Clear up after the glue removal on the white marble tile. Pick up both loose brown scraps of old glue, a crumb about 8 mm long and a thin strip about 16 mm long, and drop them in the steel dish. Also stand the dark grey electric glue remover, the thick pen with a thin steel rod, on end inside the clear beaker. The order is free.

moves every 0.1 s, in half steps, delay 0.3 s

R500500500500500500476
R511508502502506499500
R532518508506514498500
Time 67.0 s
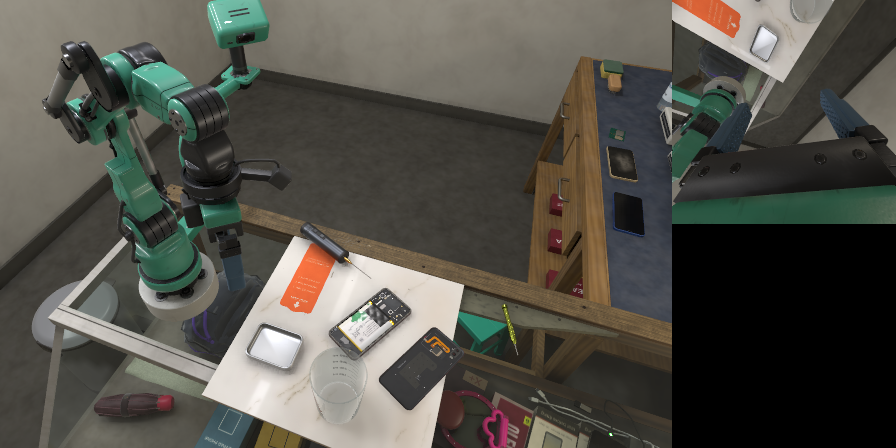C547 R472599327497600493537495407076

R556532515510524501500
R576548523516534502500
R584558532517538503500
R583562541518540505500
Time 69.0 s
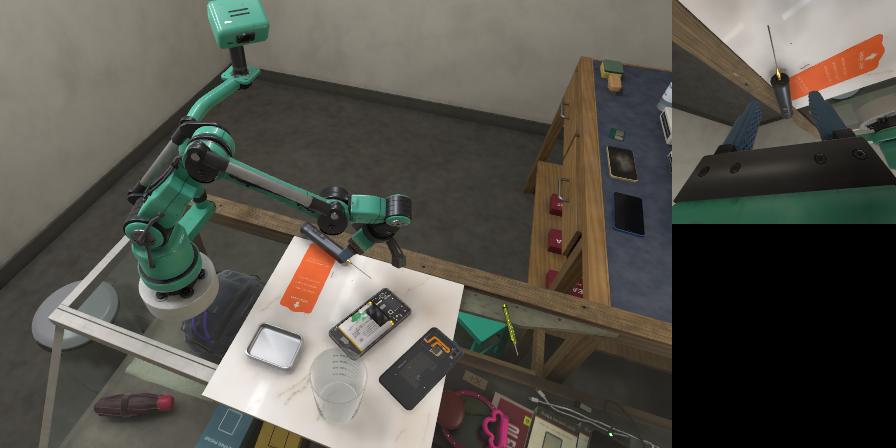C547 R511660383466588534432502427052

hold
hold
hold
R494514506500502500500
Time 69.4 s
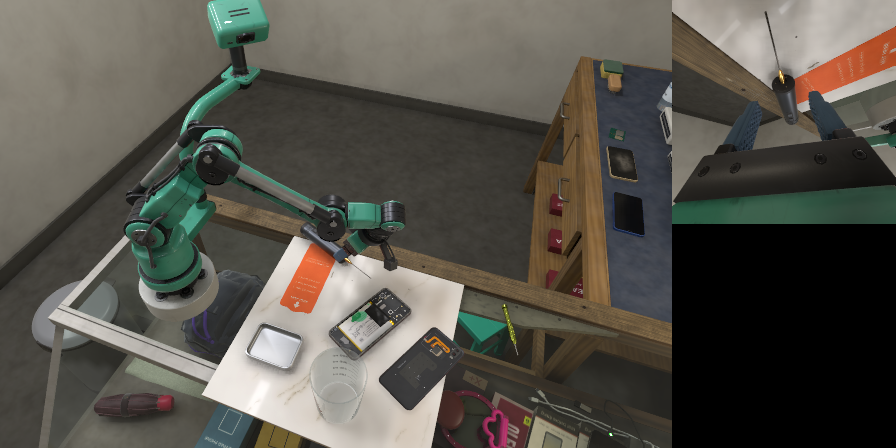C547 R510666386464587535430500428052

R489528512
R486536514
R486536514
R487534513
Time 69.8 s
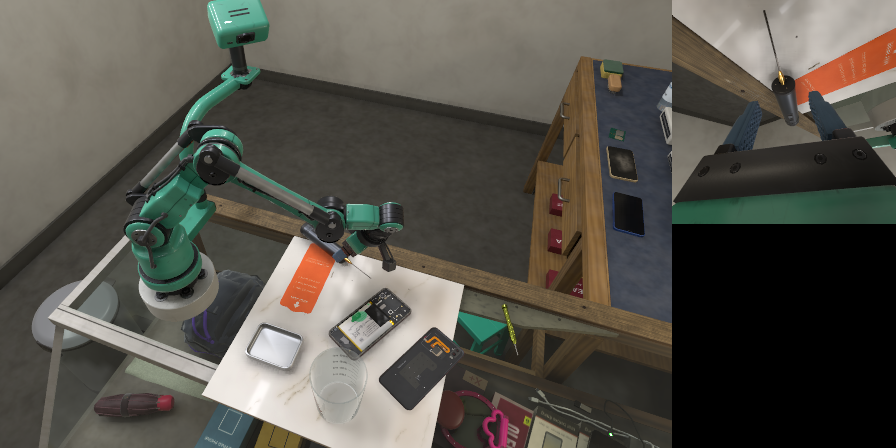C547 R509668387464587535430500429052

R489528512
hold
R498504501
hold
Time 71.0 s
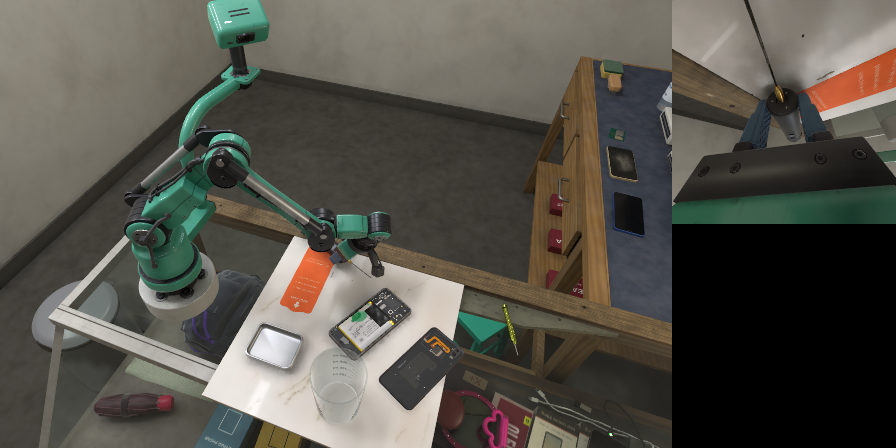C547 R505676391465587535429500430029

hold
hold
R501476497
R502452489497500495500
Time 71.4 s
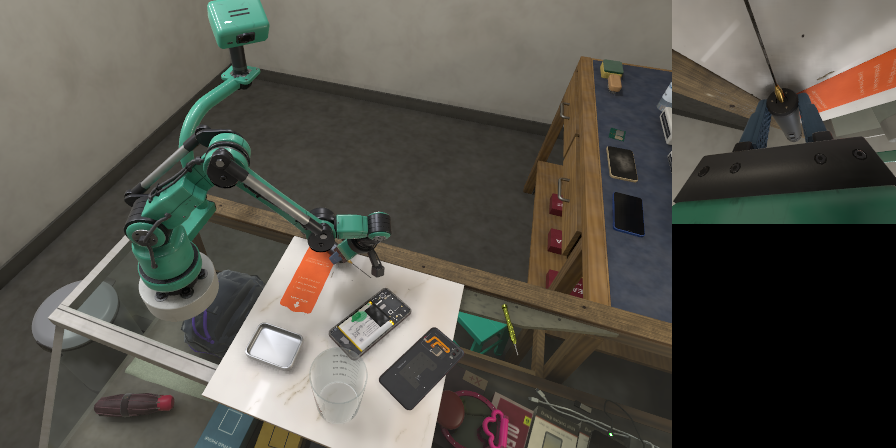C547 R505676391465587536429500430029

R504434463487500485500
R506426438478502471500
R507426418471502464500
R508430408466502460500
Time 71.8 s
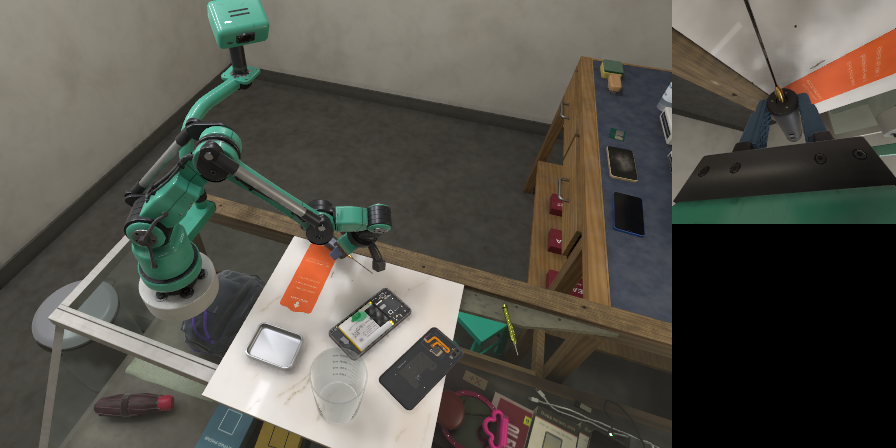C547 R506670389468588533429501430029

R509430402463504460500
R507428403462504461500
R506426405462504461500
R504426406462504461500
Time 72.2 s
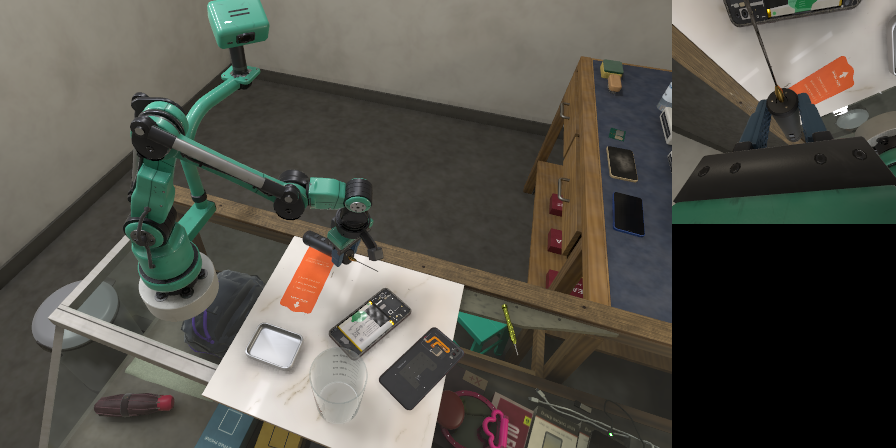C547 R508654371494599513428504430029

R503424404460504459500
R501424408459502460500
R497420403456502460500
R494422402453502459500
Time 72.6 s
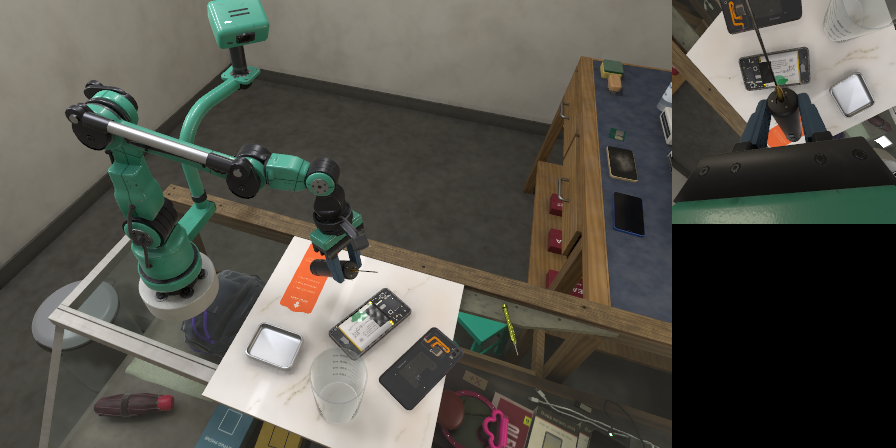C547 R509638351522596485428506431029

R492438399450502459500
R492456399450500459500
R491478419460500469500
R489494445472502480500
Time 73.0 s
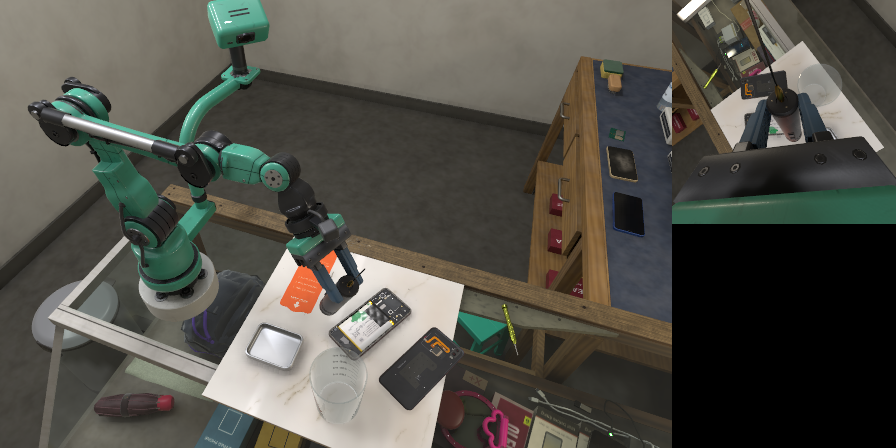C547 R508622330548576456429505430029

R493500471484502491500
hold
hold
hold
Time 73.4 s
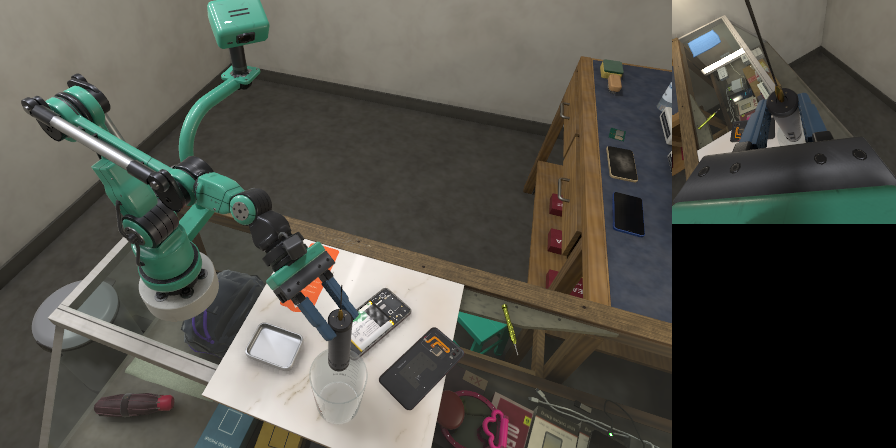C547 R506619315561551439429501430029

R500522500
R500548500
R500570500
R501582502
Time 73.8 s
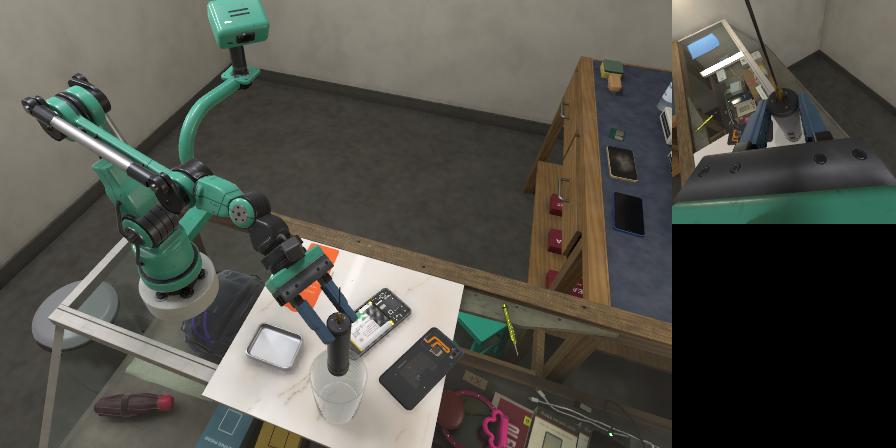C547 R506619314561550438429500430029

R501590502
R498588501
R498568501
R498550501
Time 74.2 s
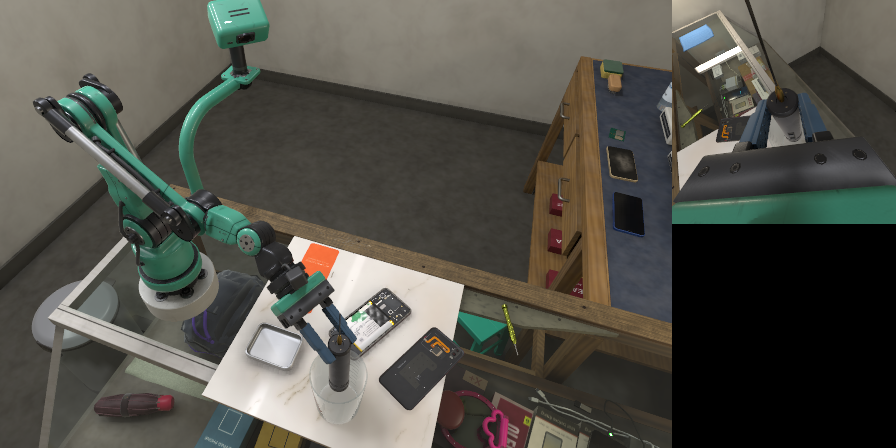C547 R506635314561550438429500430029

R498536501
R500526500502500499515
R500512500502500499513
hold
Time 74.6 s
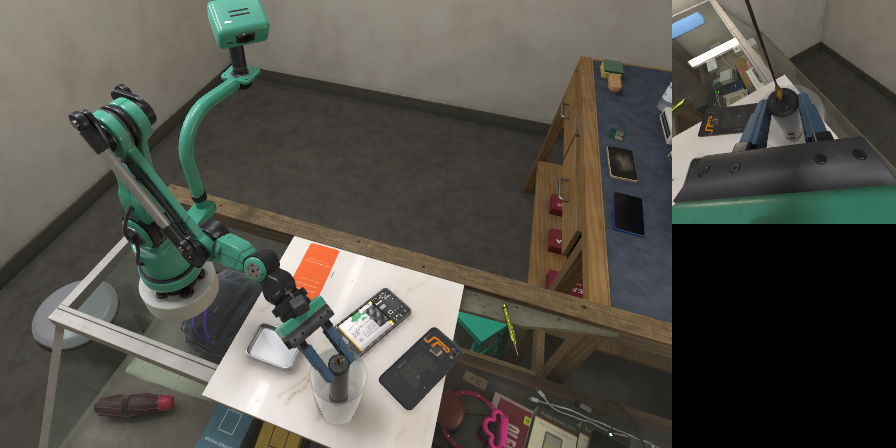C547 R506649314561550438429500430029

hold
hold
hold
hold
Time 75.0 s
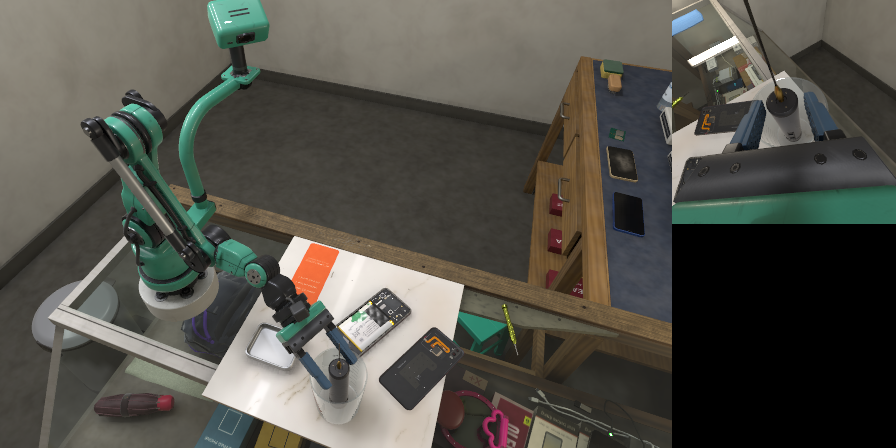C547 R506651314561550439429501430042

hold
R489486512
R478472525500500500472
R470462535500498500500
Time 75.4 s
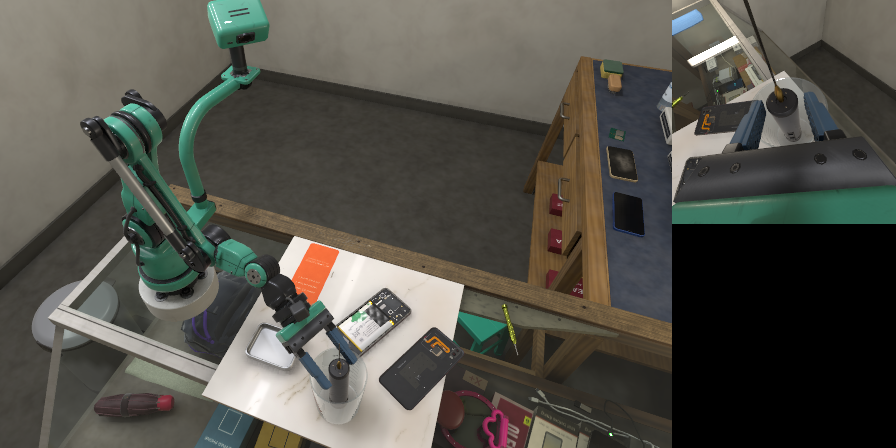C547 R506651314561550439429501430042

R467458541501498502500
R480466549502494506500
R519496564506480513500
R555526574510468518500
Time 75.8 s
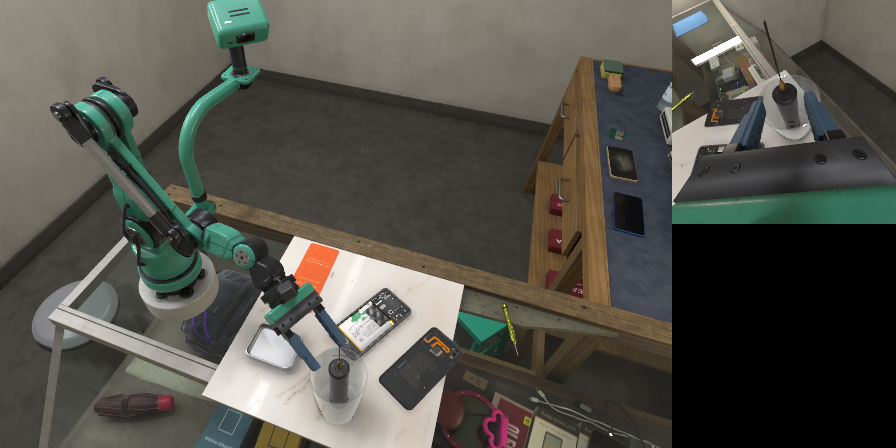C547 R501645320561550439429500429038

R570540576509466520500
R576544577509464520500
R575542572510466518500
R576544574510468515500
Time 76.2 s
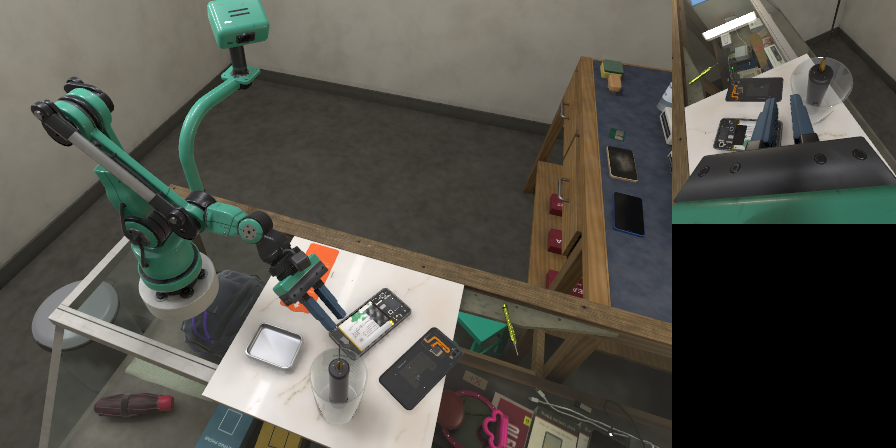C547 R507645334564560452442497419014

R575546572510470515500
R573546569507470514500
R571546570506470513500
R570550571505472511500
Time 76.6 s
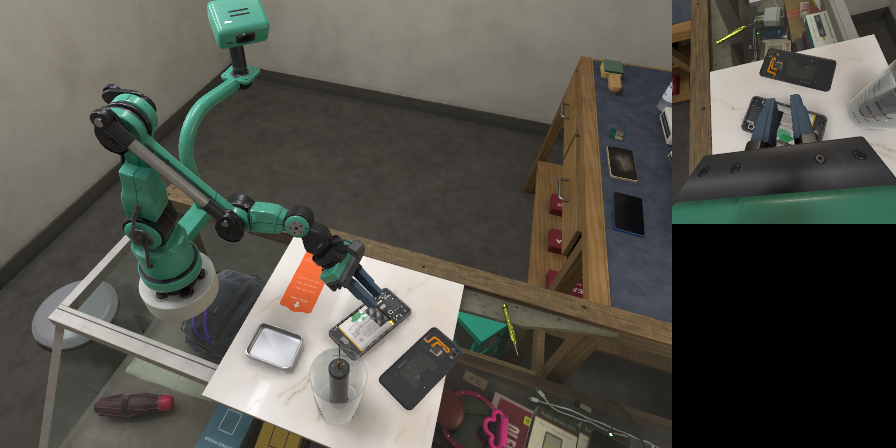C547 R523654350565570472463497407014

R561554562506476508500
R548554550504480507500
R528550531502486503500
R509540513501494502500
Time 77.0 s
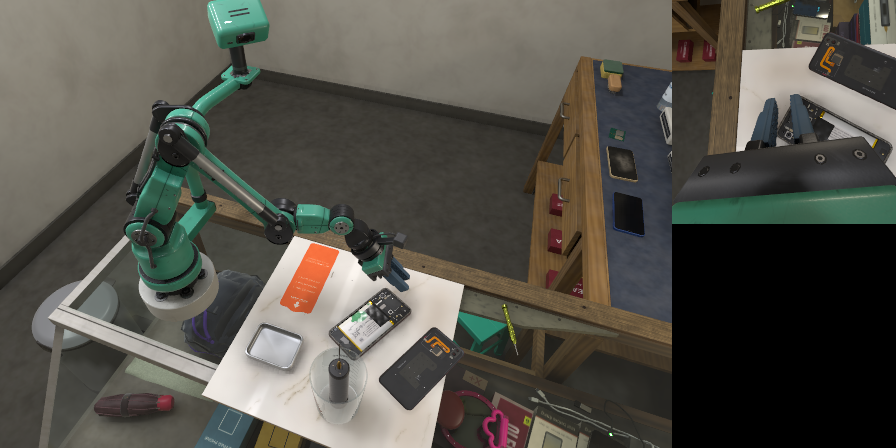C547 R538665365562577488483498401014

R502520503
R500506500
hold
hold
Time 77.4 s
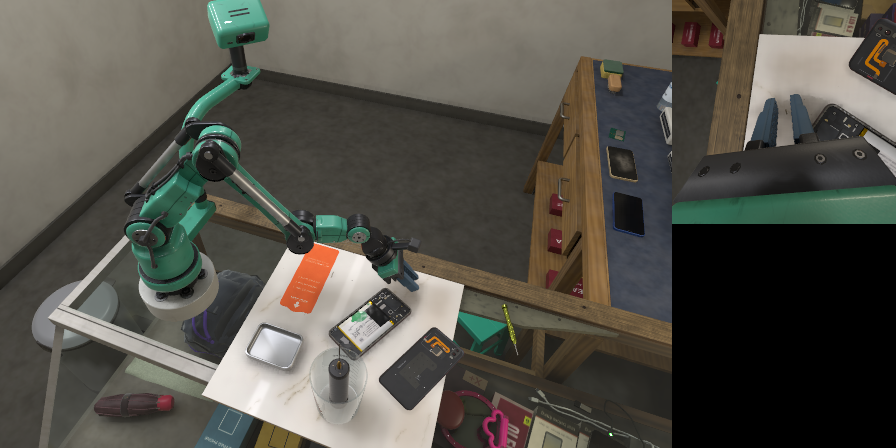C547 R543674371561579494491499400014

hold
R500500500500498500500
R500504500500494500500
R500508500500490500500
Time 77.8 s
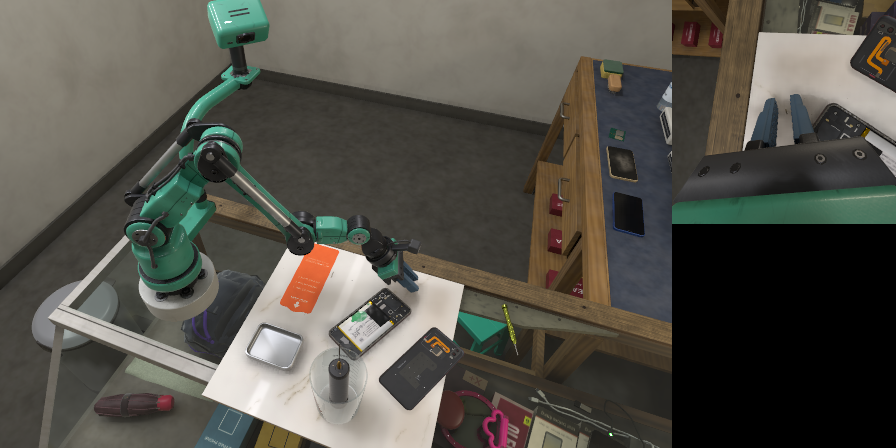C547 R543675371561579494491500400014

R500508500502486499500
R500508500502488499500
R500508500500494500500
hold
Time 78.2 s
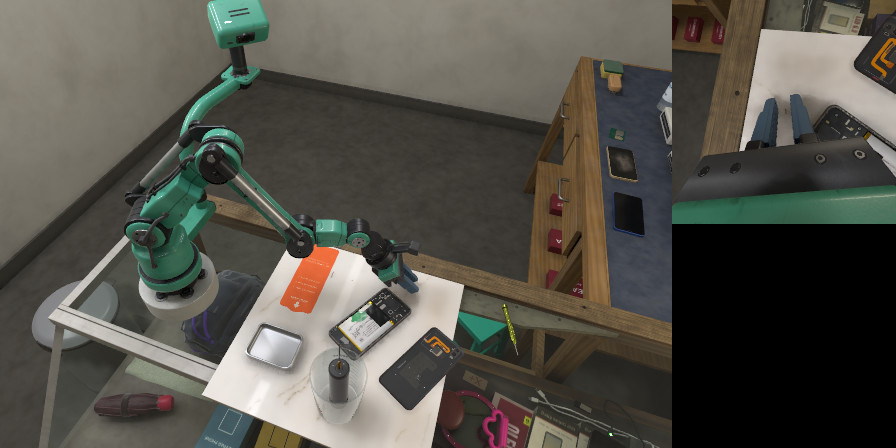C547 R543676371561579498497500400014

R498504501
R498506501
R500506500
R500504500
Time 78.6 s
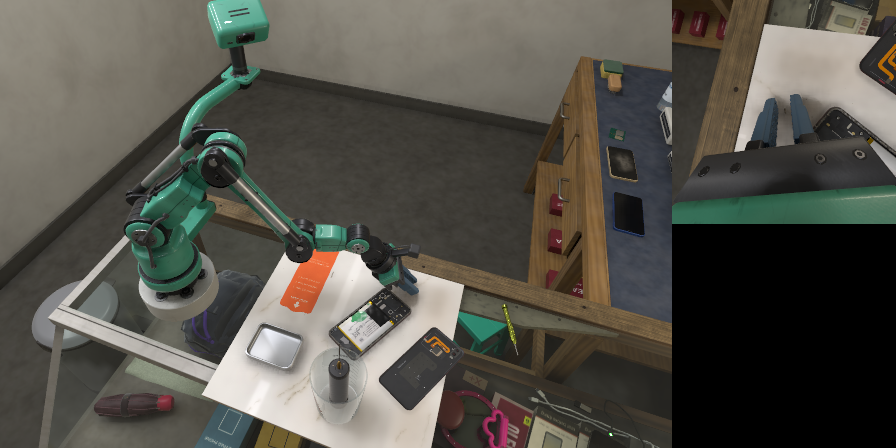C547 R543677371562579501501500400014

R500500500
hold
hold
hold
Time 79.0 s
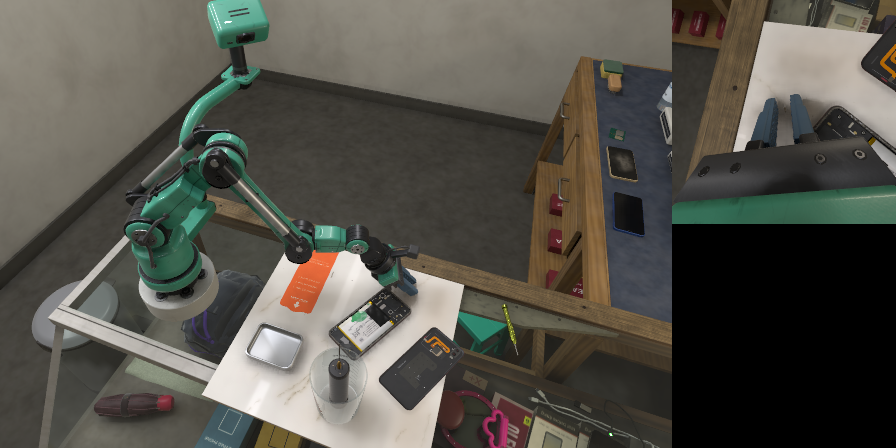C547 R543677371562579501501500400014

hold
hold
R502500499500500500492
hold
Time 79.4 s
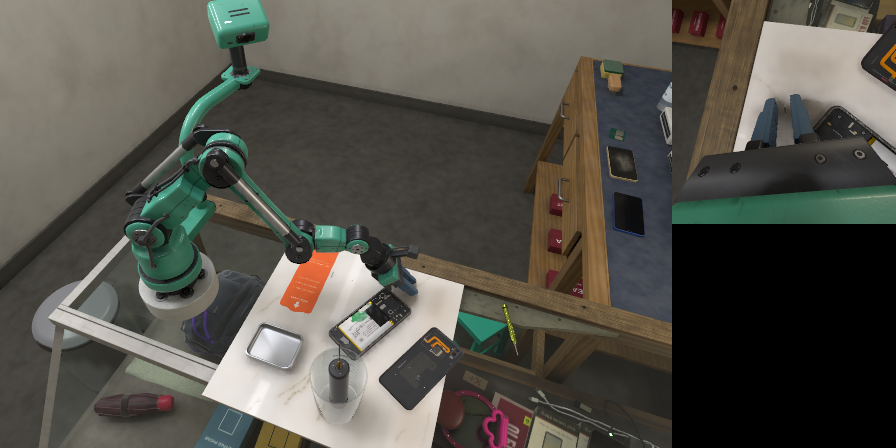C547 R543678371562579501501500400014

R500500500
hold
R500500500500500500497
hold
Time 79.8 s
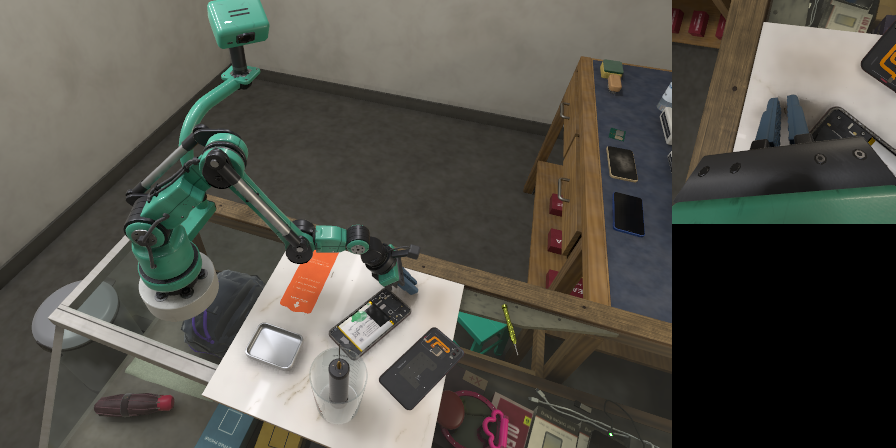C547 R543677371562579501501500400003

hold
R500500500500500500514
R500500500500500500504
hold
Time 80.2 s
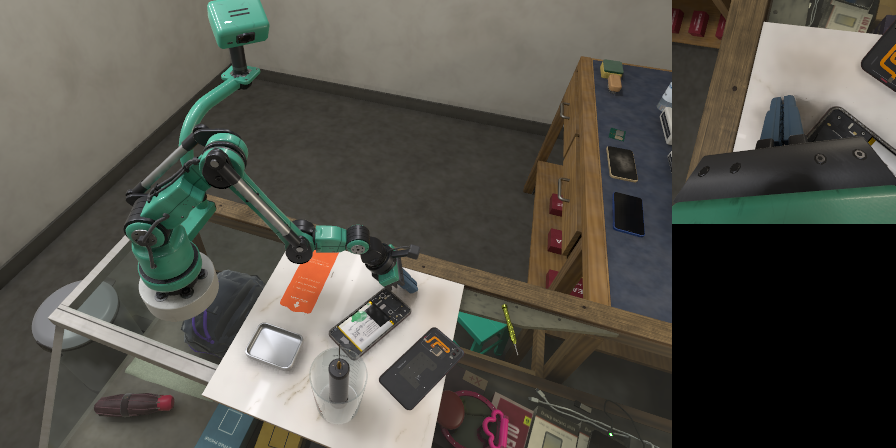C547 R543677371562579501501500400002

hold
hold
hold
hold
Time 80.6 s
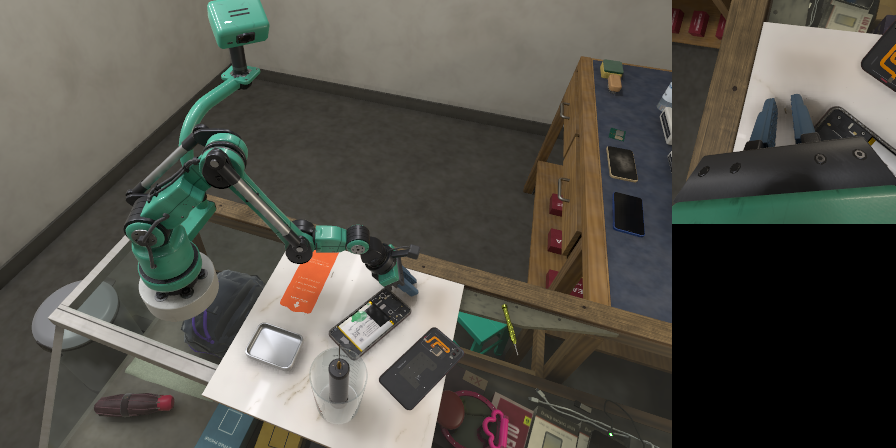C547 R543677371562579501501500400016

hold
R496480493498500501500
R488462482498498504500
R470454455494496509500
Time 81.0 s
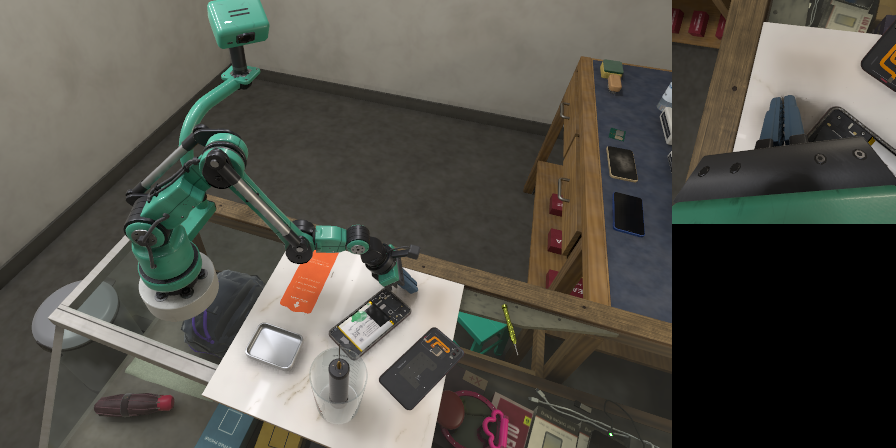C547 R543677371562579501501500400002

R451456431492496513500
R435462425491494516500
R425466425492492517500
R417474431495492518500
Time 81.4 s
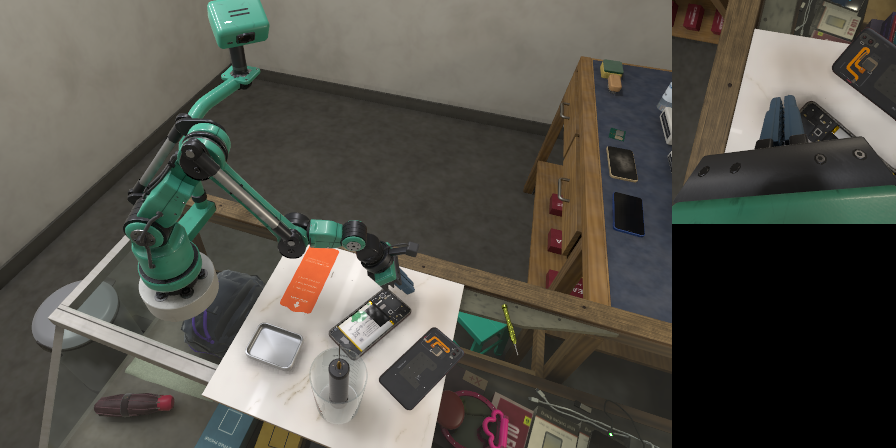C547 R538670364558582499503497400002

R411484439497490517500
R404494447498488516500
R397504454498486516500
R394514465500484514500
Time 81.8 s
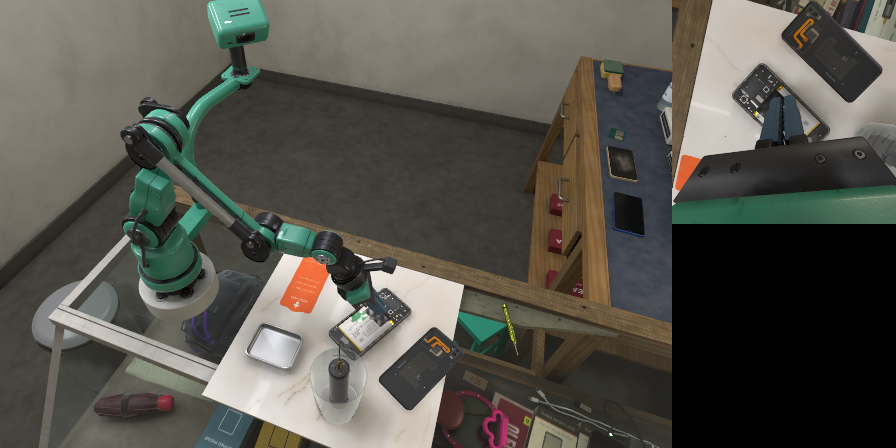C547 R521663349548588499509493401002

R398522477503482512500
R396530488506482508500
R407534498506484506500
R435534503505488504500
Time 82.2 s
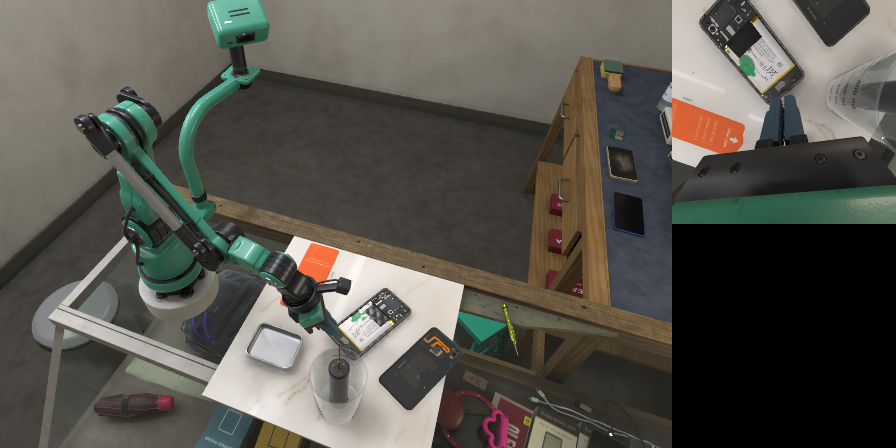C547 R500664340538592503521495402002

R463532503502492503500
R483520504501496502500
R496508501
hold
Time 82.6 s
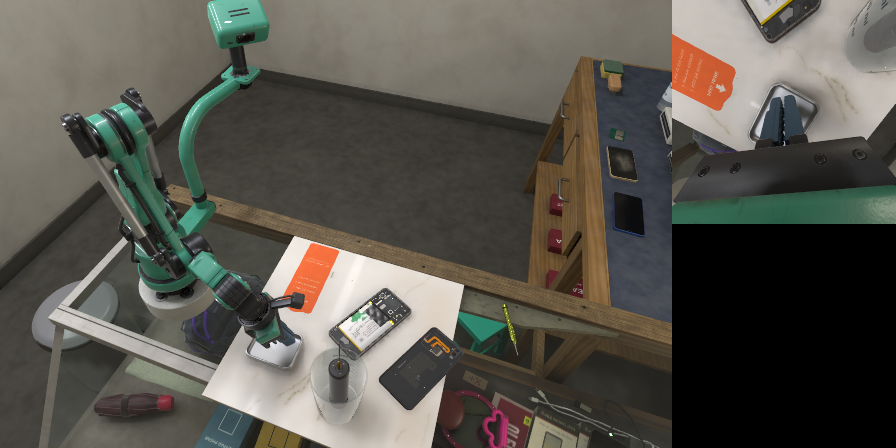C547 R483671339535593511531500405002

R500500500
hold
hold
R500510500
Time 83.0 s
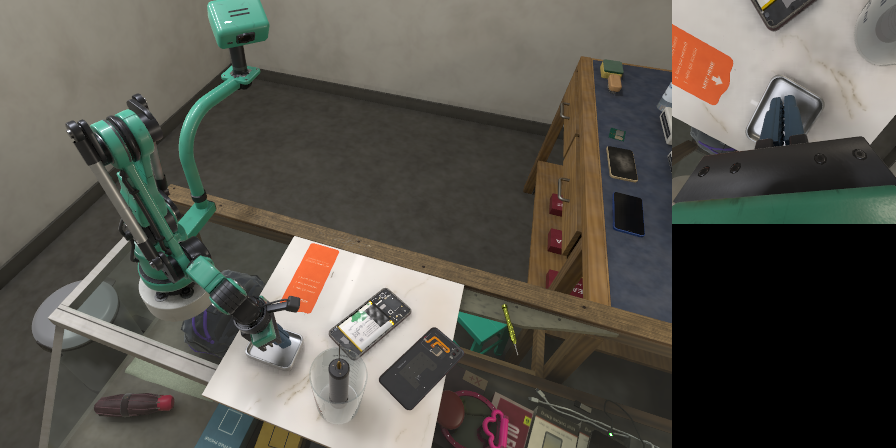C547 R482673339534593512532500405002

R499518498500500500511
hold
R500504500
hold
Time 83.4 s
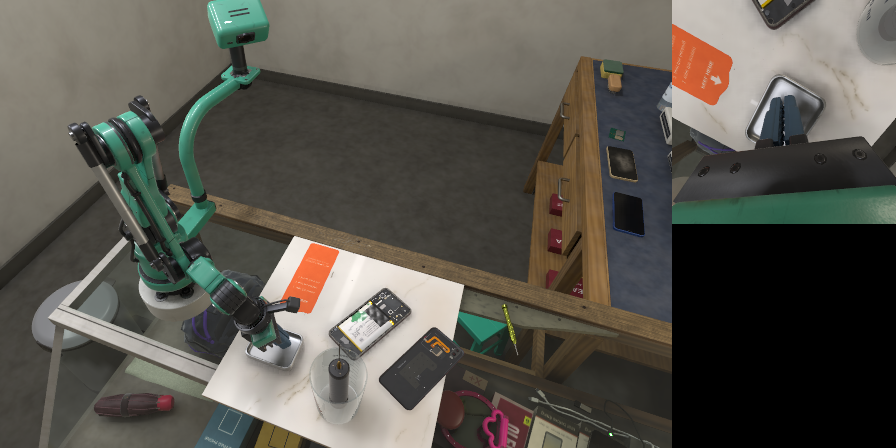C547 R481674339534593511532500405002

hold
hold
hold
hold
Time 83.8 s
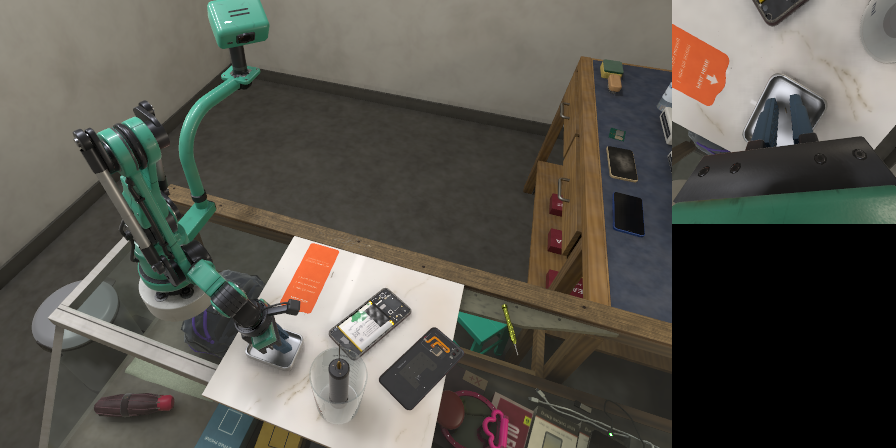C547 R481675339534593511532500405013

R506480501500498500500
R513462508502492499500
R535464537505476497500
R556478566506458494500
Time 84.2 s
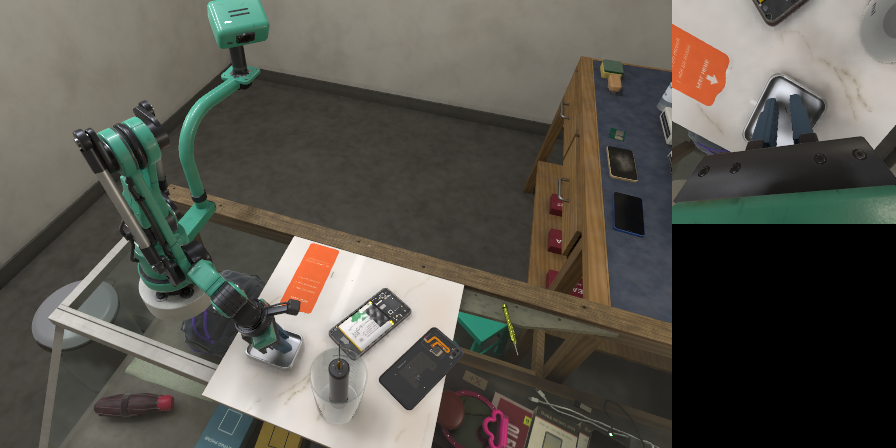C547 R482675339534593512532500405013

R563488586506448491500
R557496592506448491500
R552500598508446490500
R545502602509448492500
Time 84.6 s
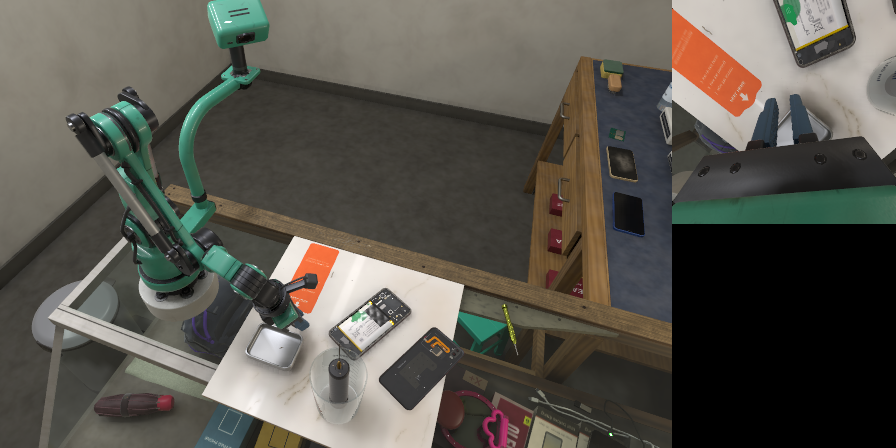C547 R490668349533592521552501415013

R535510602509450492500
R523520591507458493500
R514528563507470496500
R505530533503484498500
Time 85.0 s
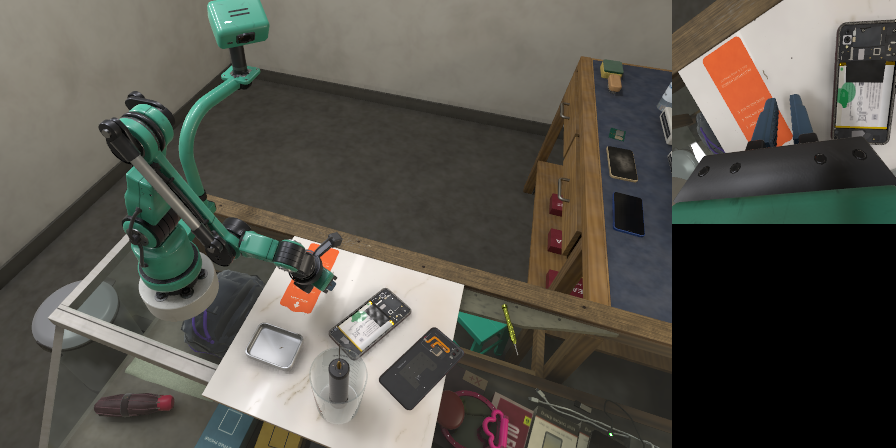C547 R500669370527589538580501441013

R501520512
hold
hold
hold
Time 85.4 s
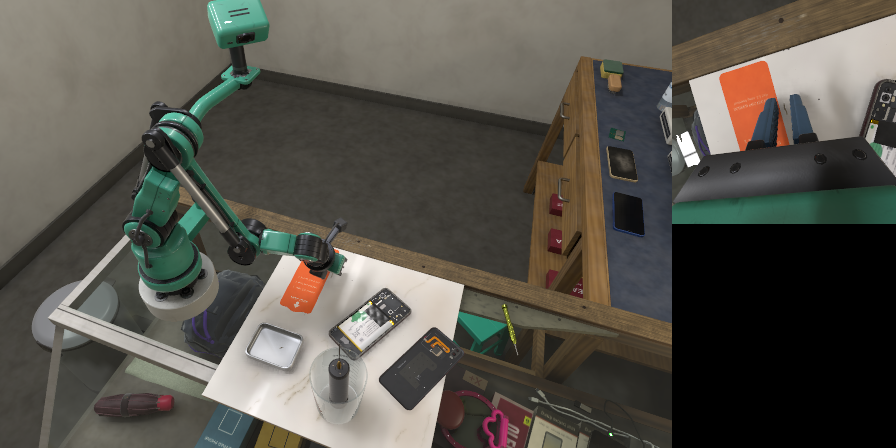C547 R503674381521587545590500457013

hold
R500504500
R501508502502502499500
R501510502502504499500
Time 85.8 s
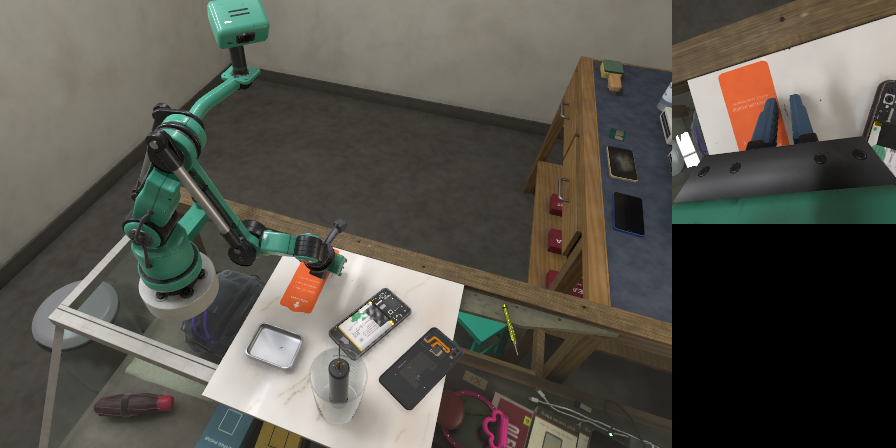C547 R503674381522587545590500457013

R500510500502504499500
R500510500502504499500
R500508500
R500506500
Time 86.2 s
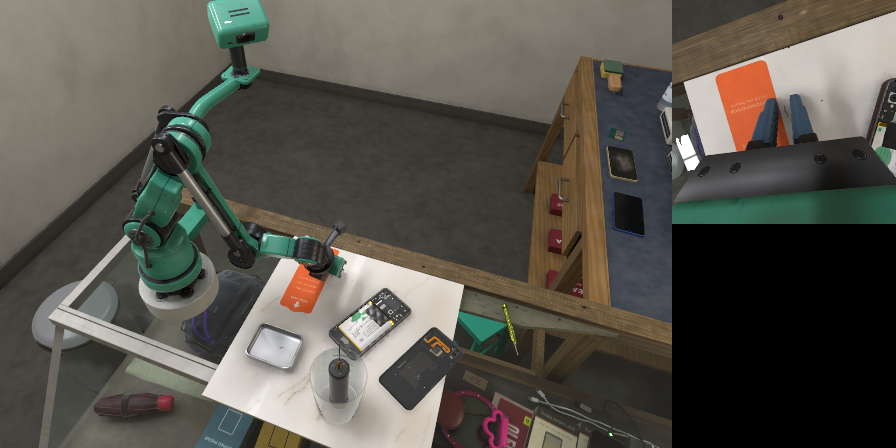C547 R503676382523586546589500455013

R500506500
R500504500
R500500500
hold
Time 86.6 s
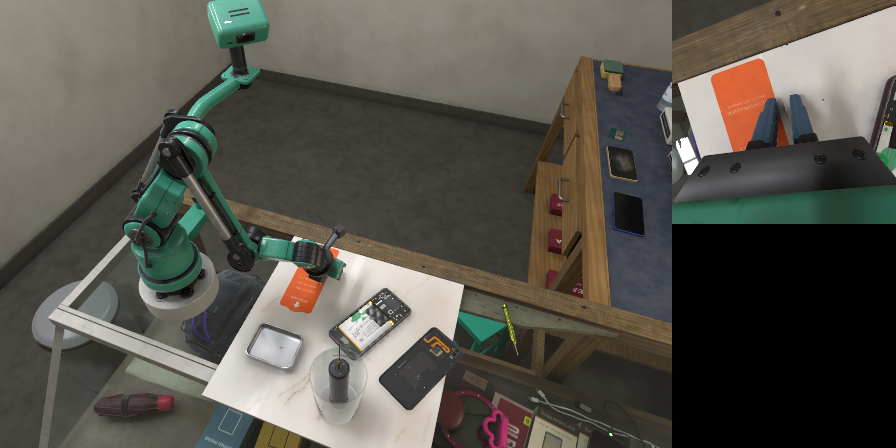C547 R503678382524586546589500454013

hold
hold
hold
hold
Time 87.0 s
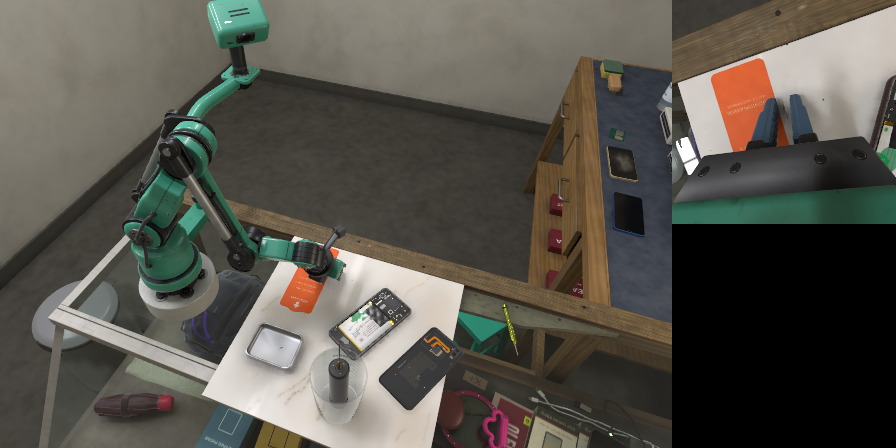C547 R503678382524586546589500454013

R500500500500500500492
hold
hold
hold
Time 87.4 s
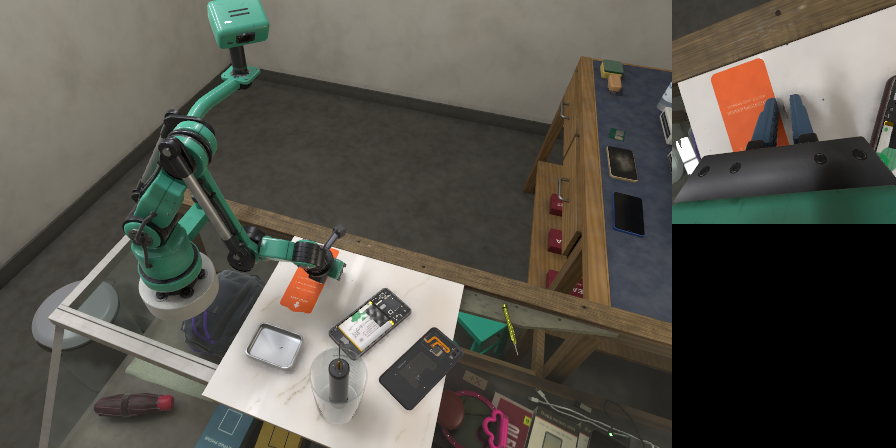C547 R503678382524586546589500454013

hold
hold
hold
hold
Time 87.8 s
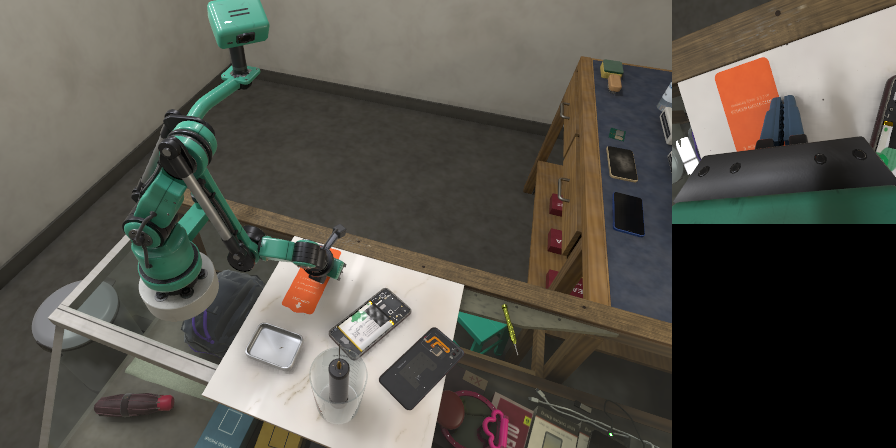C547 R503678382524586546589500454002

R499484491500504500500
R495466479498510501500
R486466447493522504500
R476474417491536508500
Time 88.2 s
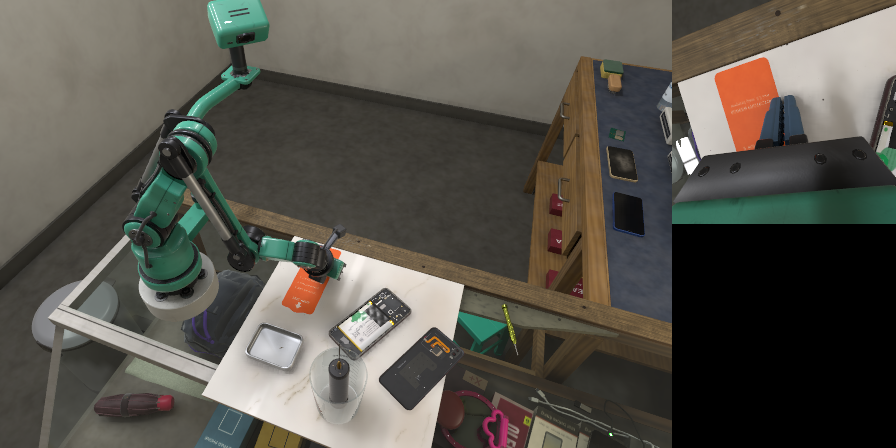C547 R503677381524586546588500453002

R465484405490544509500
R456490402490548509500
R448494405491550511500
R438496409491552511500
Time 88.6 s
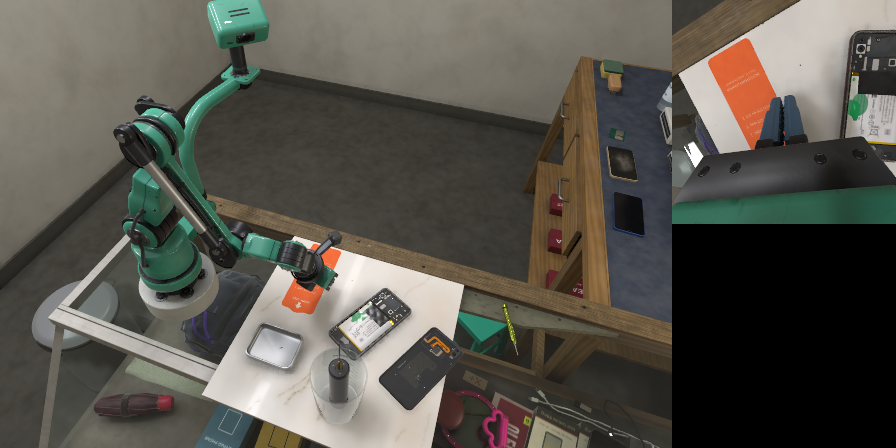C547 R499671368529589536577501437002

R435502421491550511500
R434508431492546513500
R451518453494532509500
R470524474496518505500
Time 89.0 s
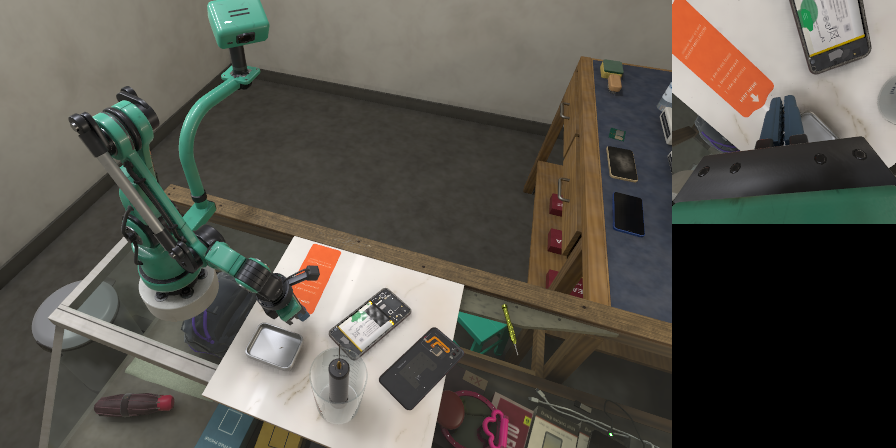C547 R487669349532593519549501413002

R488516489499508503500
hold
hold
R500510500498500501500
